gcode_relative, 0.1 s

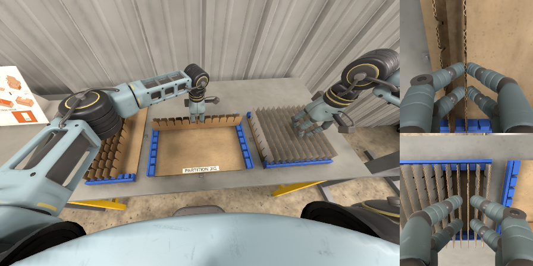R 364 -379 202, 0 1 -100, -1 100 1, 9, tips 19 -12 131, 19 13 131, -19 13 131, -19 -13 131. L 522 -22 91, 0 0 -100, -100 0 0, 0, tips 19 6 130, 19 -8 130, -19 -7 130, -19 6 130. Base. Head -4 57. Camera 123 -7 593, 54 -4 -84, -7 -100 0

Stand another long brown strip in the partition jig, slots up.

T2 G91 G1 X0.1 Y-0.1 Z-4.7
